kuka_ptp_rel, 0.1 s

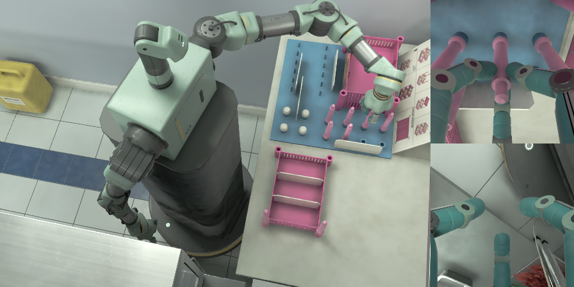R joints -26 11 -8 38 -141 18 118, -71 -290 479, -3 7 -100, 89 46 0, 40, tips 0 -28 147, 24 14 147, -24 14 147. L joints 77 48 -87 73 -126 96 42, 564 380 981, 0 -1 -100, 68 73 0, 11, tips 0 12 145, 12 -7 145, -12 -7 145. Torso joints 502. Base. Camera 525 -447 2428, -25 31 -92, 88 47 -8

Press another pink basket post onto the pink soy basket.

R: PTP_REL {A1 0.01, A2 0.01, A3 -0.03, A4 -0.03, A5 0.08, A6 -0.03, A7 -0.04}
R: GRIP(40.1)
L: PTP_REL {A1 0.93, A2 0.31, A3 -0.17, A4 0.62, A5 -0.01, A6 0.95, A7 -0.13}
L: GRIP(27.6)
L: SET_index({index_x -0.1, index_y 0.9, index_z -1.0})
L: SET_middle({middle_x 0.0, middle_y 0.0, middle_z -1.0})
